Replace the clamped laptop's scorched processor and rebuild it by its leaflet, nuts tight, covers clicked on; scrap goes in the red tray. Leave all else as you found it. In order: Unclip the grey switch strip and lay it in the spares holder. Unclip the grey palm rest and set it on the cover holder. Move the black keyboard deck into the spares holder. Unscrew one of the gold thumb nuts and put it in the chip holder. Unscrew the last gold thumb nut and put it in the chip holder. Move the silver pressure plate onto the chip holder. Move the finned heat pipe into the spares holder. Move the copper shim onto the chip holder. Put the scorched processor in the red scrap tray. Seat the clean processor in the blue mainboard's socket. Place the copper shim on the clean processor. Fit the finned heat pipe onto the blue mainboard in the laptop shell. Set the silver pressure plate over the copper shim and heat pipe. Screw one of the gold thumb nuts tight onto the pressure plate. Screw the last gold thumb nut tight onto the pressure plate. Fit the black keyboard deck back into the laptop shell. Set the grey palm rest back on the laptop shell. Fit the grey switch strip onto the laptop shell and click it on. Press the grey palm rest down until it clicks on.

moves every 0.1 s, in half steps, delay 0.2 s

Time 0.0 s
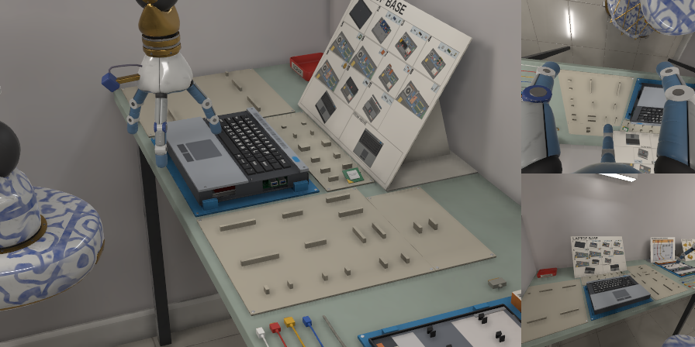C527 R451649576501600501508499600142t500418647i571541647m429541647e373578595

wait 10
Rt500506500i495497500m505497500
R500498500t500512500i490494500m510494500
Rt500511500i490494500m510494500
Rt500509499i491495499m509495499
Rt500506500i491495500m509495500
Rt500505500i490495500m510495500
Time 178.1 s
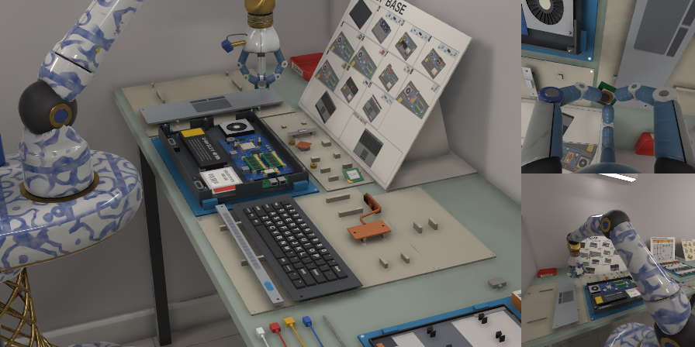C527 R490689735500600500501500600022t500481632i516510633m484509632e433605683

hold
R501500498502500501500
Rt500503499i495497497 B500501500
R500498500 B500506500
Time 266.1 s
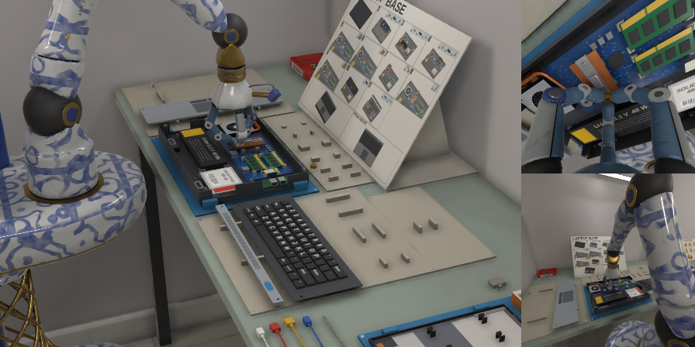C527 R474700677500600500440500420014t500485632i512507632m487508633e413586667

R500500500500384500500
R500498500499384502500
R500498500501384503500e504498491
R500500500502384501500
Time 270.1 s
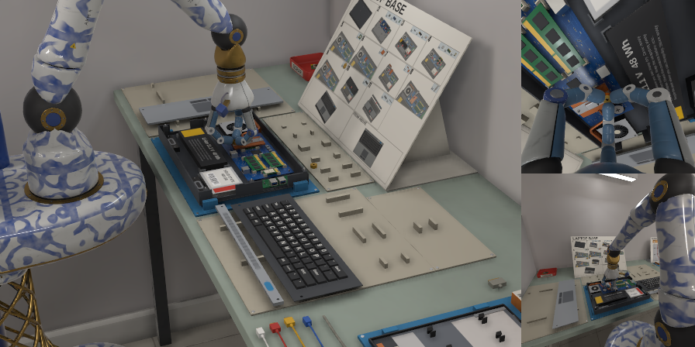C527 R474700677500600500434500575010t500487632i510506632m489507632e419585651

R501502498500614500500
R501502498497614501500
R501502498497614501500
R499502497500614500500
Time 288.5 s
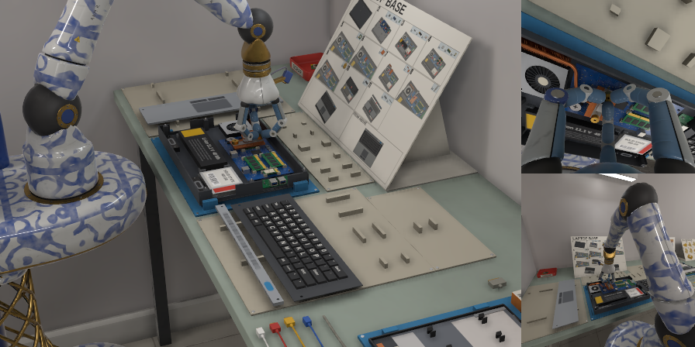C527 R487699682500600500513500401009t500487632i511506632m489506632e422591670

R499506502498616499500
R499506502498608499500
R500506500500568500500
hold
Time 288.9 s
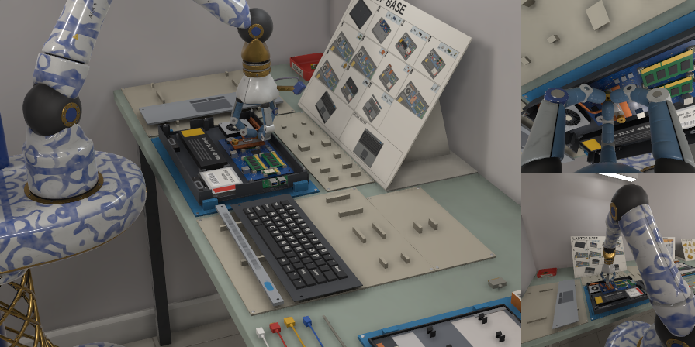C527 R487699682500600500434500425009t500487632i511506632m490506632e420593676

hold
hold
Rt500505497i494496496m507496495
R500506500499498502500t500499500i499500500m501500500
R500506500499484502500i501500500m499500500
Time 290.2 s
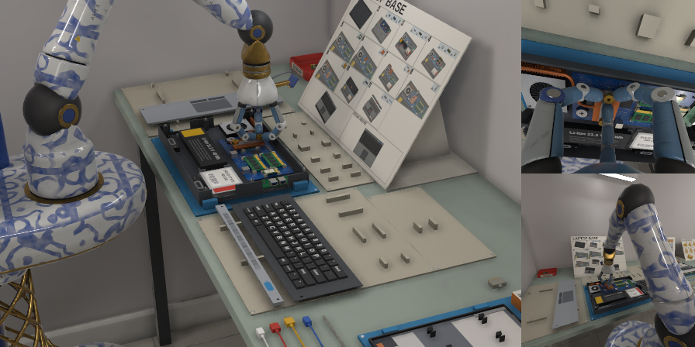C527 R487700682500600500499500400017t500483632i515508633m486507631e422591672

R501500498502386501500
R500500500502384501500m499501500
R500498500502384501500t500499501
R502498501500386500500
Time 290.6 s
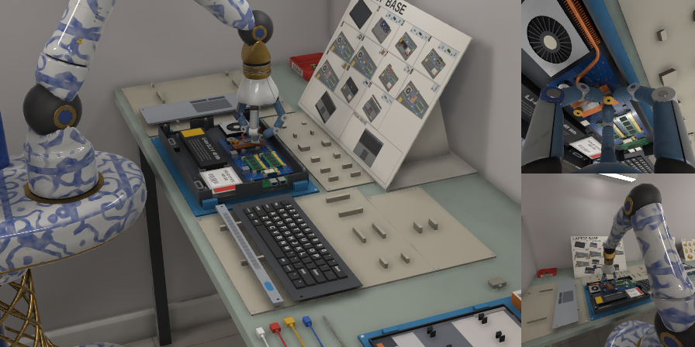C527 R487700682500600500575500434018t500483632i515509632m485508633e424590666

R500500500500386500500
R498500495500384500500
R501500489502384501500
R501500494502384501500
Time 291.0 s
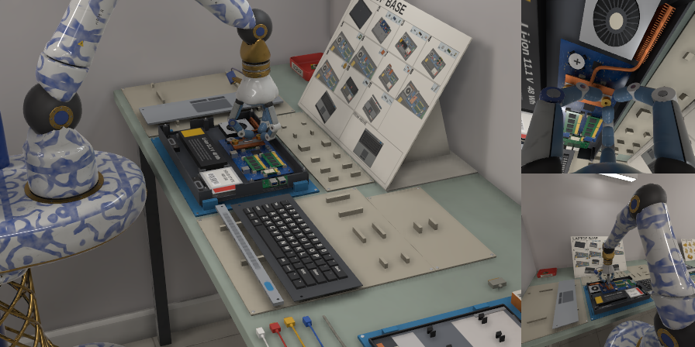C527 R487700684501600500597500526021t500482633i515509632m483510633e426590662

R500500500500384500500
R500500500500386500500
R500500500502386501500e507502486
R500500500502384501500
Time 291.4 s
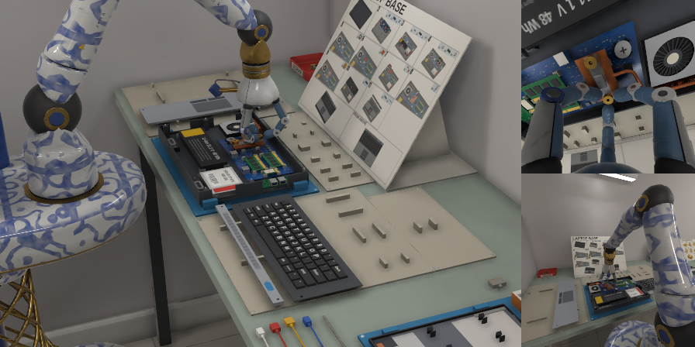C527 R487700682501600500543500590020t500482633i515509632m484509633e427589656

R500500500500384500500
R500500500500384500500
R500500500500384500500
R500498500501386498500
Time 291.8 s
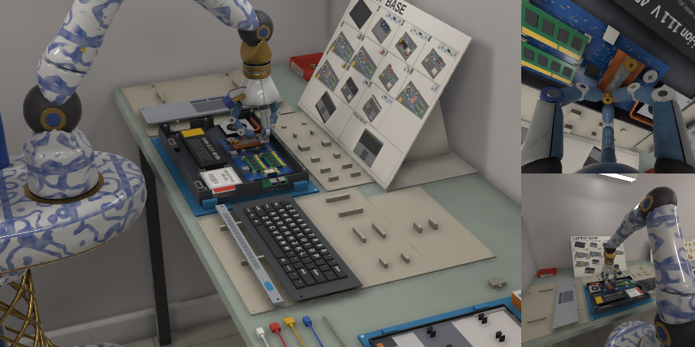C527 R487700681500600500460500592020t500482633i515509632m484509633e429590653

R500498500501386498500
R500500500500384500500
R500500500502392501500
R500500500502434501500
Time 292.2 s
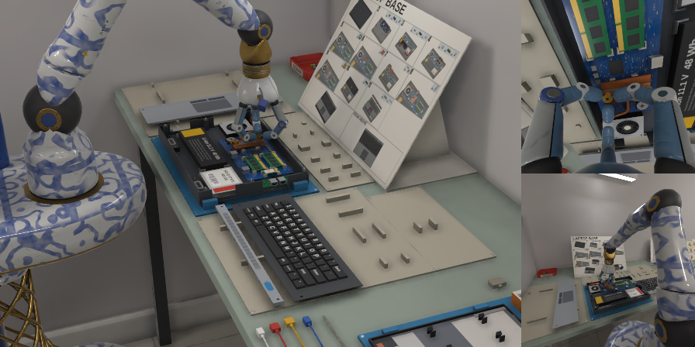C527 R487700682500600500404500529020t500482633i515509632m484509633e431590648

R501500498501476498500
hold
R498498499
Rt500503500i498499500m502499500
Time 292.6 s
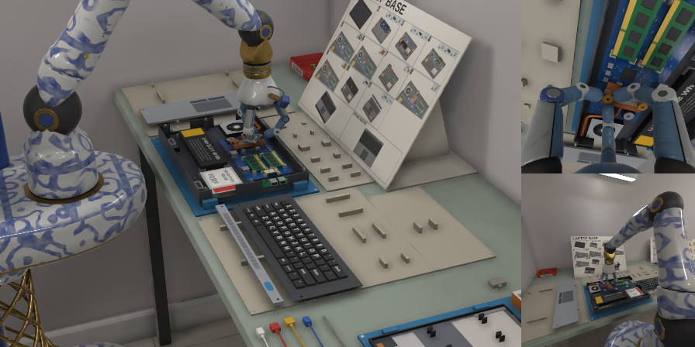C527 R487700681500600500401500488020t500482633i515509632m484509633e432591644

Rt500505500i496498500m504497500
R500500500499502502500t500505500
R500500500499504502500t500505500i496497500m504497500
R500500500500510500500t500499500i496497500m505498500
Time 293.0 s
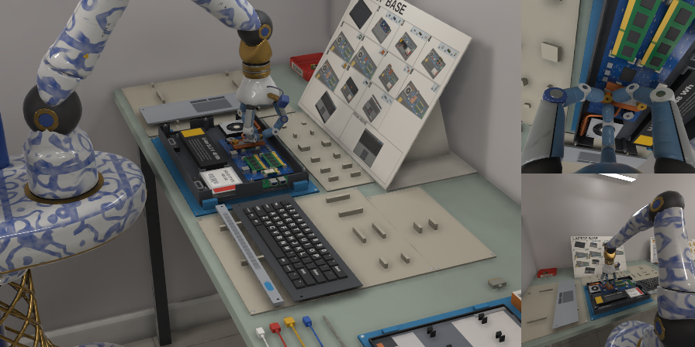C527 R487700681500600500401500488014t500486633i513508632m486508633e432591644

R500502500500524500500i500499500m502499500
R500502500500542500500t500504497i496498497m504498497
R500502500500572500500
R500502500500600500500
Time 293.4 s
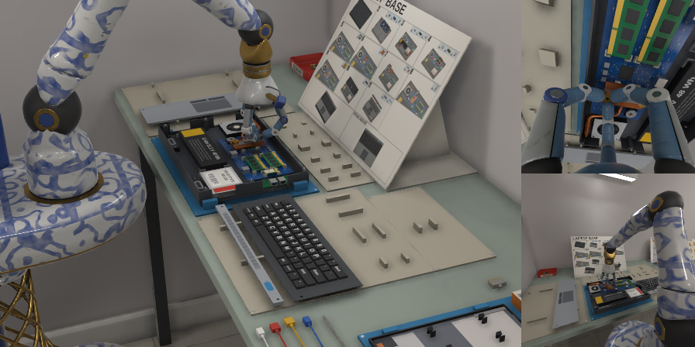C527 R487700681500600500400500498011t500485633i511506633m489506633e432591645

R500502500499612502500m503497497
R498502499499614502500
R498502499497616501500
R500502500497616501500
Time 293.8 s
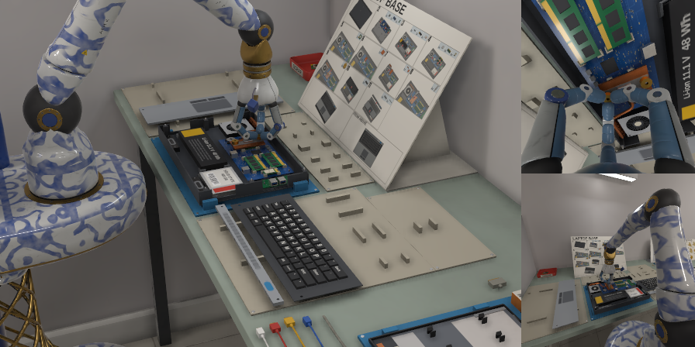C527 R487700682500600500427500568009t500487632i511506632m489506632e430590649

R500502500500614500500
R498502499500614500500
R498502499500614500500
R500502500497614501500
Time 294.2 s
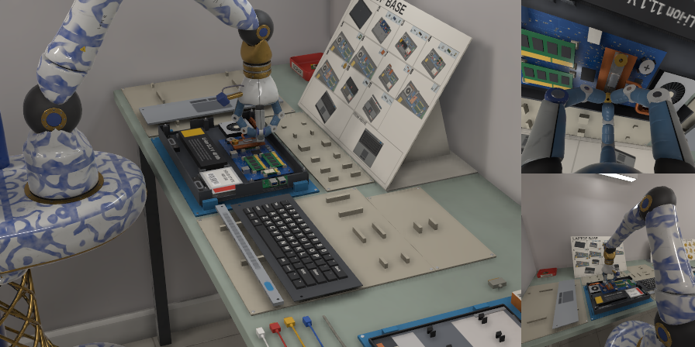C527 R487700682500600500503500600009t500487632i510507632m489506632e429590653

R500502500497616501500
R500502500500616500500
R498502499500614500500
R497502501498614499500
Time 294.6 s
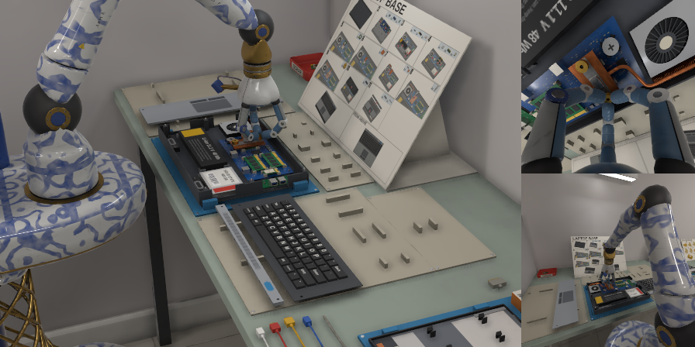C527 R487699682500600500578500563009t500488632i510507632m489507632e427590658

R499502502498614499500t500502499i496497497
R500502500500614500500
R500502500500614500500
R497502501498614499500
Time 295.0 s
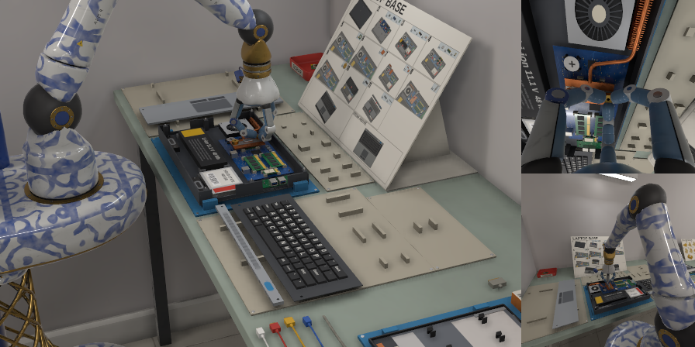C527 R487699682500600500599500483009t500488632i511507632m489507632e425590662

R497502501498614499500
R499502502498616499500
R500502500498614499500
R500502500498614499500
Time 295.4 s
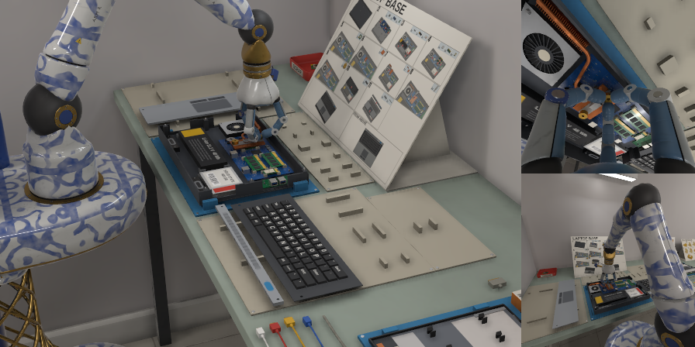C527 R487699682500600500552500414009t500487632i511506632m489506632e424590667

R500502500498614499500
R499502502499614497500
R499502502499614497500
R499502502500608500500
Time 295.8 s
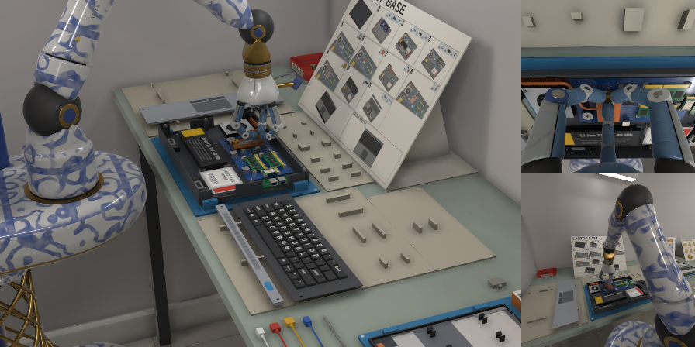C527 R487699682500600500470500405009t500487632i511506632m489506632e422592673

R500502500500568500500e494510526
hold
hold
hold
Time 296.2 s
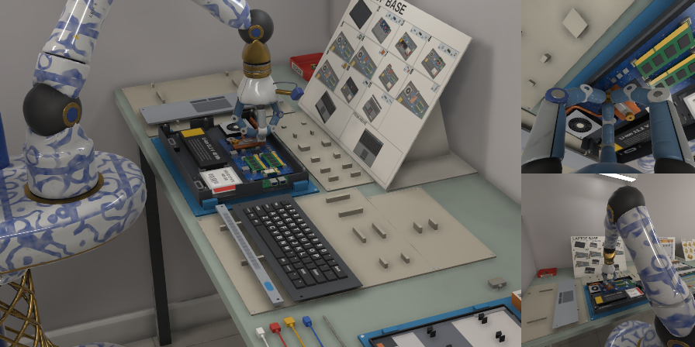C527 R487699682500600500420500440009t500487632i511506632m489506632e420594678

Rt500501499i497499498m501498499
R500502500500496500500t500499500i499500500m501500500
R500502500500482500500i501500500m499501500
R500502500500464500500t500498500i502501500m498501500
R500502500500430500500t500498500i502501500m497502500
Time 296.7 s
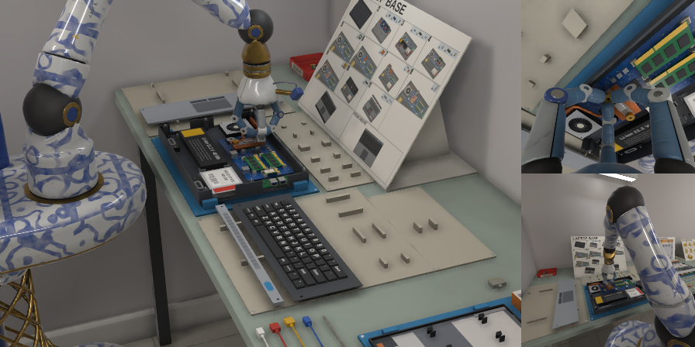C527 R487699682500600500421500439010t500487632i511506632m489506632e420594679

R500502500499400502500t500497500i503502500m497502500
R500500500501386503500i503501500
R500498500502386501500i502501500
R498498499502386501500
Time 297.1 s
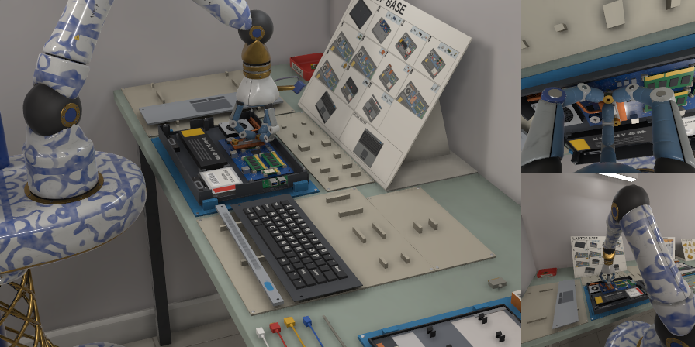C527 R487700682500600500467499405016t500484632i514508632m486508631e421593675

R500500500502384501500t500499500m499500501
R500500500502384501500
R500500500502386501500m499501501
R500500500500386500500
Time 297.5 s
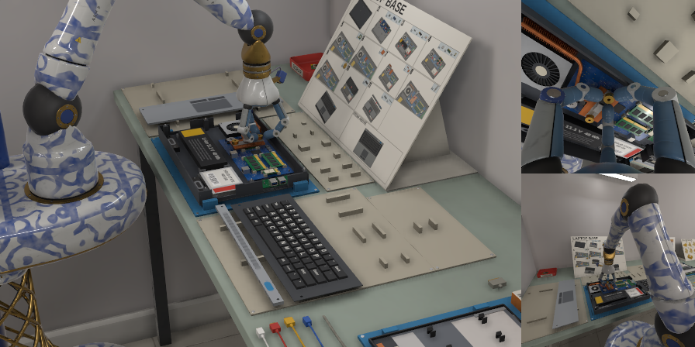C527 R487700682500600500551500414019t500483632i515509632m485508632e423591669

R500498500500384500500
R500498500502384501500
R501500498502386501500
R501500498500386500500
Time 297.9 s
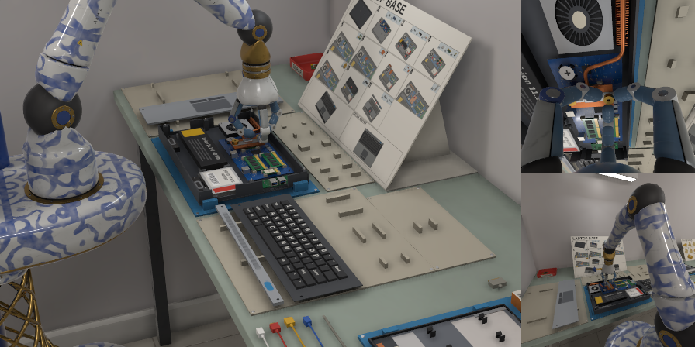C527 R487700682500600500599500483020t500482632i515509632m485509632e425590664

R500500500500384500500
R500500500501384503500t500500501
R500500500501386503500
R500500500500386500500
